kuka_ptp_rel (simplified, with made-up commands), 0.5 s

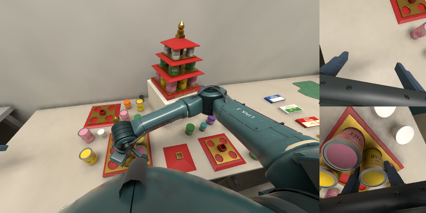R joints 76 4 -100 106 -116 75 -135, 318 100 818, 11 19 -98, -87 49 0, 52. L joints 97 93 -107 76 -63 61 -55, 420 594 903, 43 -25 -87, -50 -87 1, 110. Torso joints 364. Base. Head -10 44. Camera 110 -14 1296, 71 -12 -69, -17 -99 0

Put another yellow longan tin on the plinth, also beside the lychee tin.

R: PTP_REL {A1 2.12, A2 0.12, A3 2.13, A4 1.40, A5 2.61, A6 1.97, A7 0.70}
R: GRIP(63.2)
L: PTP_REL {A1 0.40, A2 -2.01, A3 2.40, A4 2.66, A5 -0.89, A6 5.25, A7 -3.61}
L: GRIP(72.0)
